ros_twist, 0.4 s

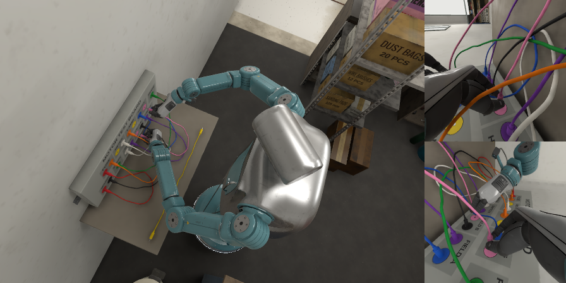R 580 -144 186, 76 -1 -65, 1 100 0, 1, tips 15 35 124, 16 58 127, 7 45 66. L 579 -47 82, 76 1 -65, -1 100 0, 1, tips 15 -36 124, 16 -59 125, 7 -45 65. Base. Camera 224 421 1346, 3 -42 -91, -92 -37 14

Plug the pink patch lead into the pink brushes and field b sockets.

right_twist: {linear: {x: 0.024, y: -0.001, z: 0.001}, angular: {x: -0.01, y: 0.01, z: -0.01}}
right_gripper: {position: 0.000}
right_thumb: {thumb_x: 0.000, thumb_y: 0.000, thumb_z: 0.000}
right_index: {index_x: 0.000, index_y: 0.000, index_z: 0.000}
right_middle: {middle_x: 0.000, middle_y: 0.000, middle_z: 0.000}
left_twist: {linear: {x: 0.023, y: -0.001, z: 0.001}, angular: {x: 0.01, y: 0.02, z: 0.01}}
left_gripper: {position: 0.000}
left_thumb: {thumb_x: 0.000, thumb_y: 0.000, thumb_z: 0.000}
left_index: {index_x: 0.000, index_y: 0.000, index_z: 0.000}
left_middle: {middle_x: 0.000, middle_y: 0.000, middle_z: 0.000}
cmd_vel: {linear: {x: 0.000, y: 0.000}, angular: {z: 0.000}}
